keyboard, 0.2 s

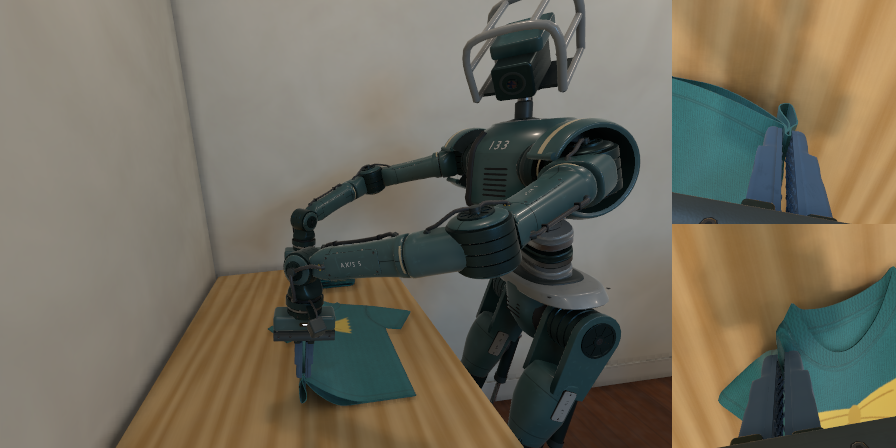R -130 425 987, -10 99 0, 99 10 10, 4. L -94 424 593, -11 99 -2, -99 -11 -9, 5. Base. Camera 510, -2 23 97, 100 7 0

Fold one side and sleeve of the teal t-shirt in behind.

R> a2 r8 j1 x3 L> a3 r8 j1 z2
